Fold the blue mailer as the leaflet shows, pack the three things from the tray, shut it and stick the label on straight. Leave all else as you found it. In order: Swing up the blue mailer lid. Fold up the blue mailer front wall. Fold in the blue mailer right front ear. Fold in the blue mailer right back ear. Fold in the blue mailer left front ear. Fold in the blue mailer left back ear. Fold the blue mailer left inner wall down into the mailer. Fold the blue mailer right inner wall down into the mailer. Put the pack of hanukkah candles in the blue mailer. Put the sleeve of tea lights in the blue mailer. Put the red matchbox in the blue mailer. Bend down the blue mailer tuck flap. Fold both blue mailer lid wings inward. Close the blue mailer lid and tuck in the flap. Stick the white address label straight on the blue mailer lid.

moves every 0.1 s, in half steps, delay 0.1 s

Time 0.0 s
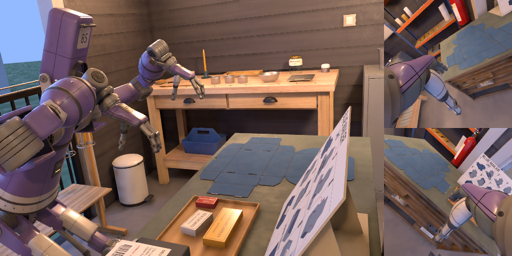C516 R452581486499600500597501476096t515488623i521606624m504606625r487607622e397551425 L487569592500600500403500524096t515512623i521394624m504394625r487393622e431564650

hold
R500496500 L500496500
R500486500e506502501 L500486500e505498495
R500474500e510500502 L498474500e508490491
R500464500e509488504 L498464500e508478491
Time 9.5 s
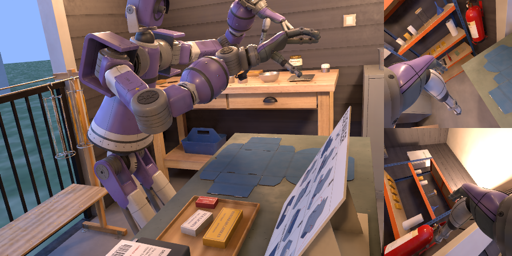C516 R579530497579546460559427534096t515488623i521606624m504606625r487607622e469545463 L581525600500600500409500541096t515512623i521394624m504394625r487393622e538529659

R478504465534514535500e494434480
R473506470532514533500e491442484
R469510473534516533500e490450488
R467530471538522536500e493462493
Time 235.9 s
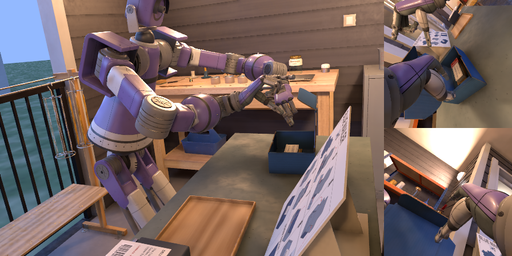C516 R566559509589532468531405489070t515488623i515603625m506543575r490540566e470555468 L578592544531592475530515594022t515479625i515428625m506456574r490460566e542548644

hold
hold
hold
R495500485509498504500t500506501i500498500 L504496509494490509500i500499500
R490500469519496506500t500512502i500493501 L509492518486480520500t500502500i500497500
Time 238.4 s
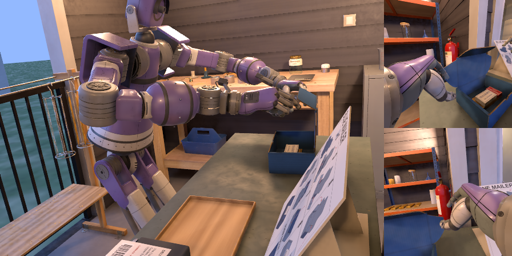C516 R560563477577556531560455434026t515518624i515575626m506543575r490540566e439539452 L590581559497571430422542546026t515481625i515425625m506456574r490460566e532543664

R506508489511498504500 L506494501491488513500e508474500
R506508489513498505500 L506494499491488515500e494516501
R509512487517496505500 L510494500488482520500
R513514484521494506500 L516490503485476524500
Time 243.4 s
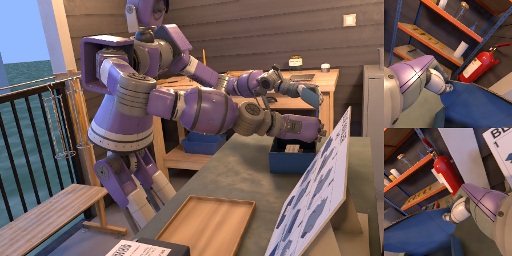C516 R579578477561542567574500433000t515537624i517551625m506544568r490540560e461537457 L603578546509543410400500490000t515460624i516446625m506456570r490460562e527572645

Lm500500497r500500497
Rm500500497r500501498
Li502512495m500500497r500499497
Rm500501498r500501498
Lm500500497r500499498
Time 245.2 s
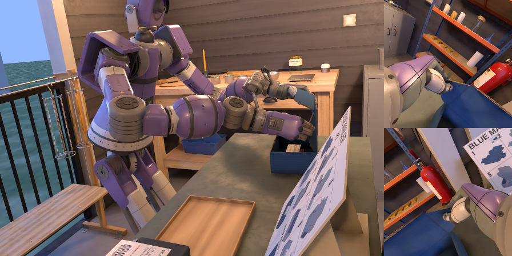C516 R574578480581543540545500410000t515537624i517551625m506545563r490543556e453554460 L597578547540543419410500456000t514459624i516445625m507455563r490457556e516587633

R488498528500536498500 L474500487498464500500
R489498533500534498500 L473502484500466500500
R491498537500528498500 L469500480500472500500
R489500543500516498500 L464500475500482500500
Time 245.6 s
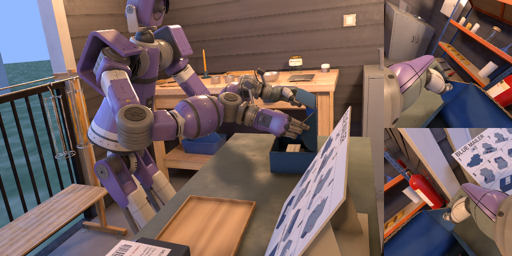C516 R571578484588542520522500402000t515539624i517552625m506545563r490543556e457561465 L593577546558543431423500436000t515458624i516445625m507455562r490457556e510593619

R488504553t503509497e519516516 L458506467e482512470
R487510555500500500500e516512513 L457512469e483508484
R488514553e511518516 L457518471500502500500e487506495
R481524543e494530519 L459526482e482508507
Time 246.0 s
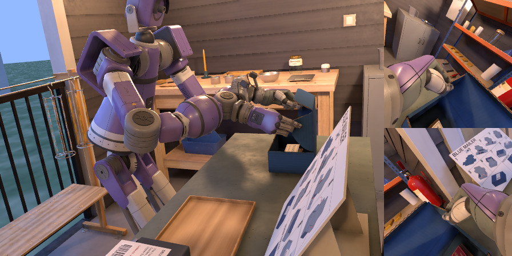C516 R568580493589542516518500402000t517537624i517552625m506545563r490543556e460564468 L584579541561542433426500433000t517460624i516445625m507455562r490457556e506595615

R475534536e482538519 L459536492e475512515
R472542527e475534513 L463544501e469514520
R476546520 L469548504e471514525
R479550512t500511496i502486494e471528511 L476550506e473510525
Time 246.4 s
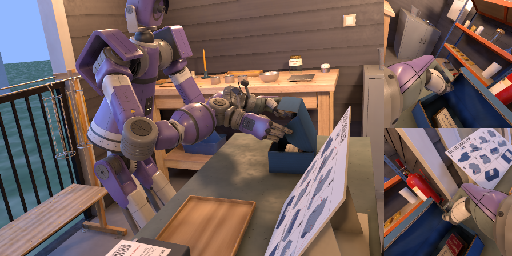C516 R562587497589542516518499402000t517538624i517554626m506545563r490543556e455571470 L577586542561542433426501433000t517461624i516444625m507455562r490457556e500597619

R482548509e468532516 L480548506e475508524
R489532506 L487534502t499488495e484504517
hold
R503506505 L499506496
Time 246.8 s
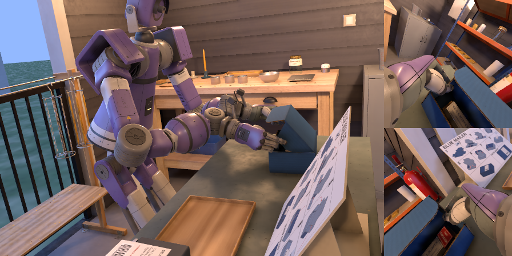C516 R559593497589542516518499402000t516537624i516554625m506545563r490543556e451575472 L575592543561542433426501433000t516460624i516444625m507455562r490457556e497598622

hold
hold
Rt501506498i502491497
Rt500502500i500498500
Rt500499500i500501500
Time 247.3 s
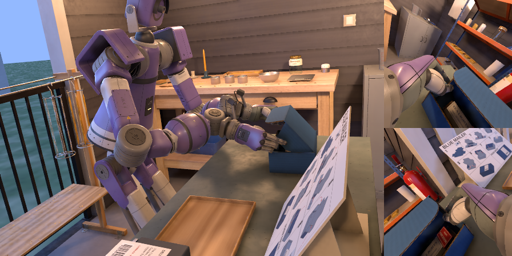C516 R559593497589542516518500402000t515537624i517554626m506545563r490543556e450575472 L575592543561542433426501433000t516461624i516444625m507455562r490457556e497598622

Rt500499500i499501500
Rt500498500i500501499
Rt500498500i500502499
Rt500493500i499508499m500500502r500499502
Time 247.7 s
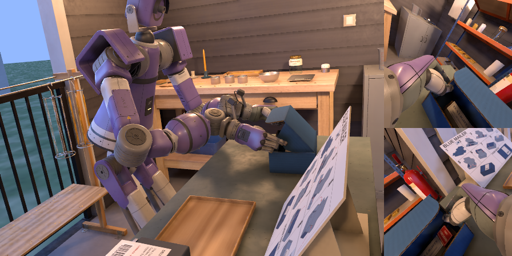C516 R559593498589542517519500402001t515534624i516557625m506545563r490543556e451575472 L575592543561542433426501433000t516460624i516444625m507455562r490457556e497598622

Ri499510499m500497504r500499505
Rt500496500i499509499m500499507r500499505 Lt498488496
Ri499505500m500500504r500499505
Rm500500503r500499505
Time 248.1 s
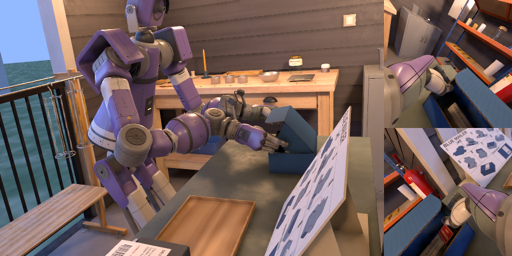C516 R559593498589542517519500402012t515529624i515569625m506543569r490542561e451575472 L575592543561542433426500433000t516460624i516445625m507455562r490457556e497598622

Ri500499500m500500502r500499504
Ri500498500m500500502r500499503
Ri500497500m500500502
Ri500496500m500500502
Ri500495500m500500502
R489498504t500491500i500505500m500500502
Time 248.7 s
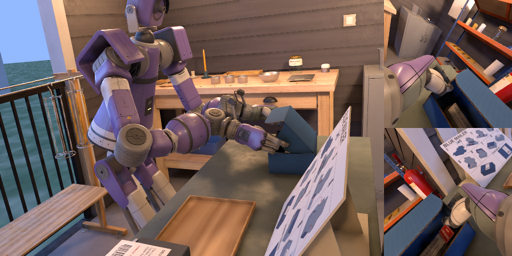C516 R559593498589542517519500402012t515528624i515568625m506543571r490540566e451575472 L575592543561542433426500433000t516460624i516445625m507455562r490457556e497598622

R469492512t500486501i501513500m500500502
R456484514497496504500t500482500i501520499m500501502
R455476511493488513500t500488500i501514499
R462468505492482521500i500504500
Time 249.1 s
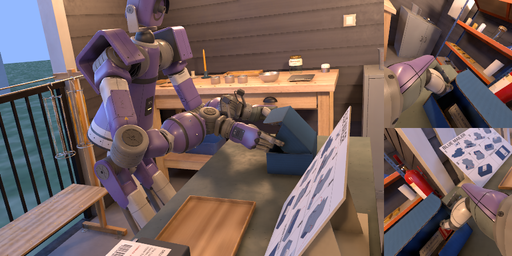C516 R553591500588544519521499402035t515513624i515584625m506543574r490540566e446573470 L575592543561542433426500433000t515460624i516445625m507455562r490457556e497598622

R473458495489478522500e487442455
R482456488489476522500
R491458486489476524500i500499500
R496460487489474526500
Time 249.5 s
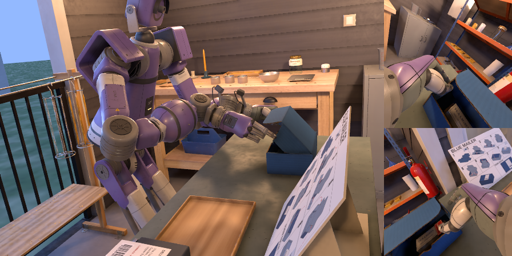C516 R547583499576559528537497407040t515509624i515585625m506543574r490540566e444561461 L575592543561542433426500433000t515460624i516445625m507455562r490457556e497598622

R498464487488474528500
R499462485488474528500
R499462485488474528500
R502466488489474526500
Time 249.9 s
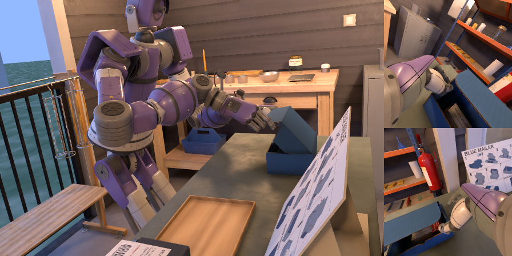C516 R546576497557575534554498416040t515509624i515585625m506543574r490540566e445550456 L575592543561542433426500433000t515460624i516445625m507455562r490457556e497598622

R506468491487474526500
R513474496486474528500
R520480502488474528500
R529486508489474526500e555470509
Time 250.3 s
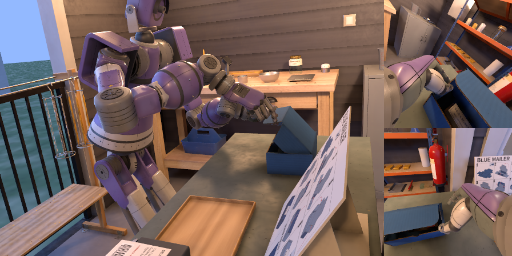C516 R546570496535587535569502427040t515509624i515585625m506543574r490540566e452543456 L575592543561542433426500433000t515460624i516445625m507455562r490457556e497598622

R536490513489474526500
R540494516487474526500
R541498518487474526500
R543496519487474526500
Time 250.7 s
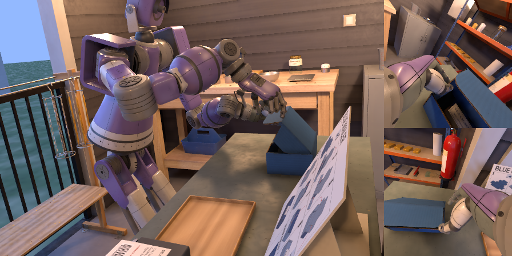C516 R553568499511594532580511441040t515509624i515585625m506543574r490540566e466538460 L575592543561542433426500433000t515460624i516445625m507455562r490457556e497598622

R543498519489474526500
R545498519487474526500
R543498519487476526500
R545498521487476526500
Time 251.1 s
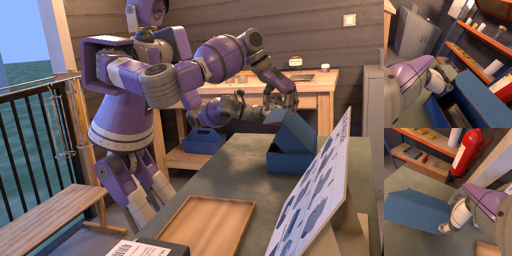C516 R561568502487596523587522456040t515509624i515585625m506543574r490540566e482533469 L575592543561542433426500433000t515460624i516445625m507455562r490457556e497598622

R545498521487474526500
R534500515490480520500
R517500507
R504500501498498502500
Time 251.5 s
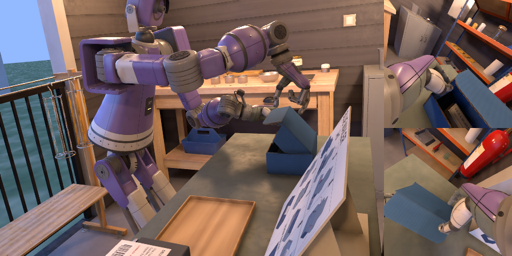C516 R568568506468594512588534467040t515509624i515585625m506543574r490540566e493528480 L575593543560542433425500433000t515460624i516445625m507455562r490457556e497598622

hold
hold
R494514499t500502500i500497500
R486526497500502498500t500508500i500492500m500500499r500500499
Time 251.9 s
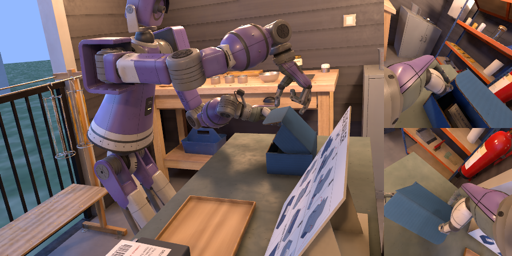C516 R568567506468594512588534467040t515509624i515585625m506543574r490540566e493529480 L575593543560542433425500433000t515460624i516445625m507455562r490457556e497598622

R482534497500504498500t500502500i500497500m499500500r500499500
R484530497t500499500i500501500
R484530499500504498500m500500501r500500501
R484528499
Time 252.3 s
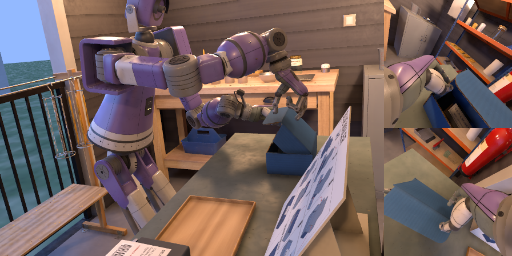C516 R565574505470594512588533465035t515512624i515581625m506543574r490540566e489533476 L574593543560542433425500433000t515460624i516445625m507455562r490457556e497598622

R490520500
hold
R500500500
hold
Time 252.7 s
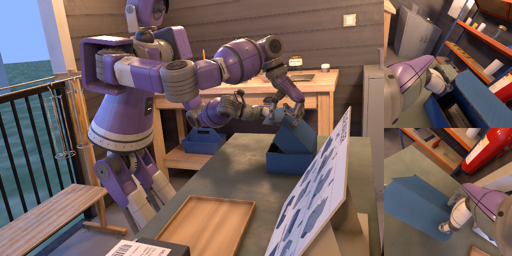C516 R563577505470595513588532464037t515511624i515582625m506543575r490540566e488535475 L574593543560542432425500433000t515460624i516445625m507455562r490457556e497598622

R500502500498500498500t501504500i500497500
R498506500493500484500t500509500i500492500e485500483
R496512501487500471500t500504500i500498500m500500499
R493514503485500464500t500508500i500495500m500500498r500500498
R493514503485500462500t500507499m500500497r500500497
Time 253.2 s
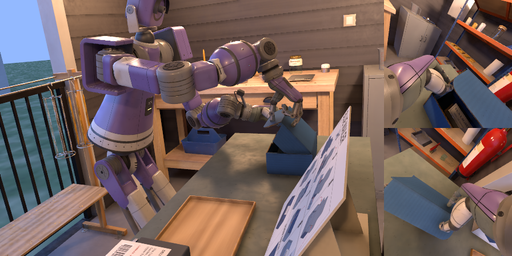C516 R563579505484598506591517463031t515514624i515577625m506544574r490540566e483536471 L574593543560542432425500433000t515460624i516445625m507455562r490457556e497598622

R493516503485500462500t500508499i500494499m500500497r500500497
R494518501485500462500t501508499i501494499m500500497r500500497
R496520501485500462500m500500497
R498518502487500465500i500496500r500501498
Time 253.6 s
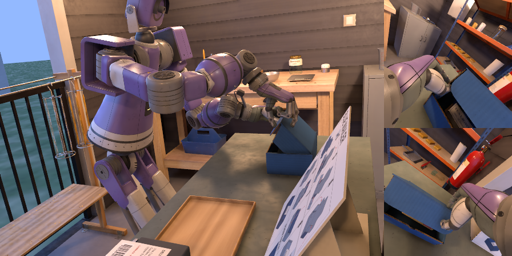C516 R563581505511599496592489462022t515521623i516572625m506544570r490540562e476542467 L574593543560542432425500433000t515460624i516445625m507455562r490457556e497598622

R498514502490500478500
R500510500t500502500m500500499
hold
R502508500500500500500
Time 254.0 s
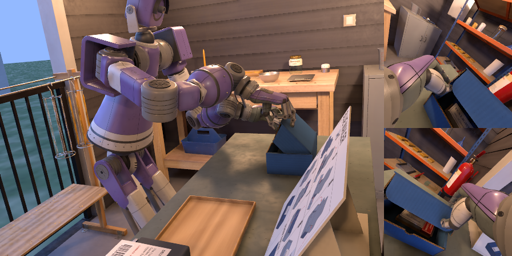C516 R563582505524597490589474463020t515522623i515572625m506544568r490541561e474544466 L574593543560542433425500433000t515460624i516445625m507455562r490457556e497598622

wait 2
Lt500491497i502510497
R500508498 Lt500497499i501504499
Lt500501500i500499500
Lt500501500
Lt500502500i500498500
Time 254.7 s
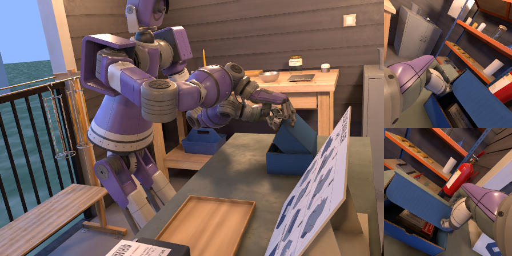C516 R563582505525596490589474463020t515522623i515572625m506544568r490541561e474544466 L574593543560542432425500433000t514462624i516444626m507455562r490457556e497598622

Rt501506500i501494499r500500499 Lt500502500i499498500
Lt500506500i499495500m500500502r500501502
Lt500508500i499493500r500501505
Lm500500505r500501505
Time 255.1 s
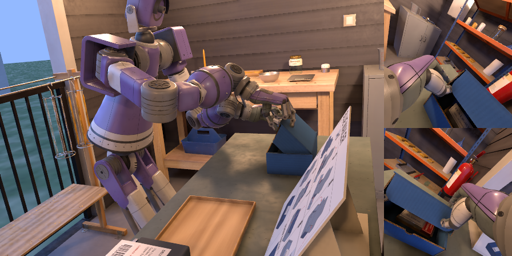C516 R563582505524596490589474463019t515523624i515571625m506544568r490541560e474544466 L574593543560542432425500434003t514466624i516440626m507455563r490458557e497598622

Rt500505499m500500499 Lt501505500m500501508r500501506
Rm500501498r500501499 Lt502504500r500501505
Rt500504500i500496500 Lm499499504r500501504
Rt500503500i500497500 Lt502504501m499500502
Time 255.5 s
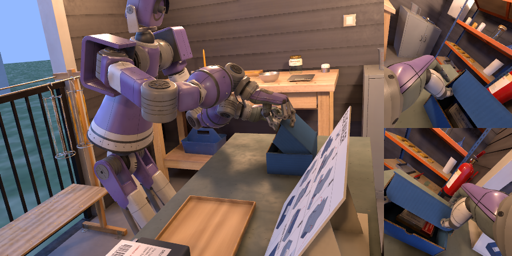C516 R563582505524596490589474463019t515523624i515571625m506544567r490542559e474544466 L574593543560542432425500434009t514470624i515435626m507456571r490459564e497598622

Lm500500502
Rt500502500i500498500m500499501r500499501
Rt500501500i500499500m500499502 Lt502503501m500500502
Rm500499503r500499502
Rt501500500i501500500m500500503r500500502 Lt503502501
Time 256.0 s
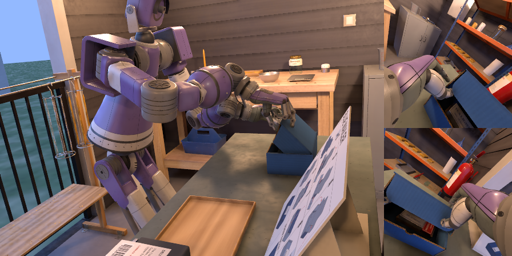C516 R563582505524596490589474463020t514522624i515572625m506544568r490541560e474544466 L574593543560542432425500434011t514472624i515435626m506456574r490460566e497598623

Rm500500503r500500503 L489498504
L471492511
Rt500501500 L460488519502502498500t502501500
Rt500504499i500494499 L461486523505506497500
